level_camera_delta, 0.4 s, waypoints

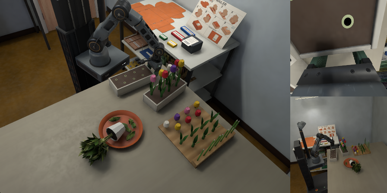R 103 1030 1092, -18 98 -11, -54 -1 84, 72. Base. Camera 1058, 4 77 64, 100 -5 0

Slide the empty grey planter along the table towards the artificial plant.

R491500494
